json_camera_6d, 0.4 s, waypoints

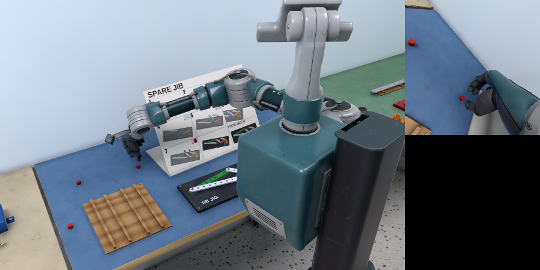R -232 71 1335, 15 79 60, -58 -42 70, 20, tips 15 29 125, 23 64 126, 6 65 125, -10 40 66, -21 39 59. Base. Camera 1615, -2 -85 -53
{"arm": {"position": [-0.232, 0.071, 1.335], "rotation": [-0.799, 0.450, -0.398, -0.582, -0.418, 0.697], "gripper": 0.020, "thumb": [0.015, 0.029, 0.125], "index": [0.023, 0.064, 0.126], "middle": [0.006, 0.065, 0.125], "ring": [-0.010, 0.040, 0.066], "little": [-0.021, 0.039, 0.059]}, "base": [0.000, 0.000, 0.000]}

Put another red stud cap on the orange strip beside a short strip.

{"arm": {"position": [-0.231, 0.103, 1.354], "rotation": [-0.802, 0.446, -0.398, -0.581, -0.425, 0.694], "gripper": 0.020, "thumb": [0.015, 0.029, 0.125], "index": [0.023, 0.064, 0.126], "middle": [0.006, 0.065, 0.125], "ring": [-0.010, 0.040, 0.066], "little": [-0.021, 0.039, 0.059]}, "base": [0.000, 0.000, 0.000]}
